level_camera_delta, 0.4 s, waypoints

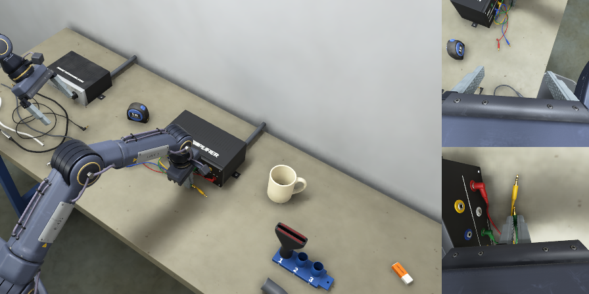R -60 1218 895, 12 99 8, -53 13 -84, 6. L -439 996 993, 58 79 -20, -32 0 -95, 110. Camera 1233, 3 76 65, 100 -3 0

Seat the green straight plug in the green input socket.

R479451515496453497494 L500500500
